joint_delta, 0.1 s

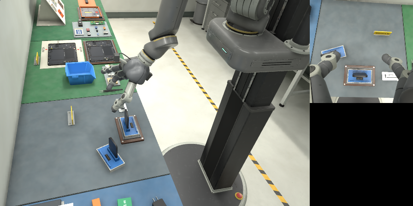R joints -32 44 -24 140 1 -45 129, 538 44 195, 60 3 -80, 5 -100 1, 99, tips 0 -62 176, 30 125 157, 0 60 178, -30 124 158. Torso joints 957. Base. Camera 614 763 771, -24 -73 -64, -97 23 10

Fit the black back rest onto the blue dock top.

R499496499501499503498501t500500500i500500500m500500500r500501499 B500500500
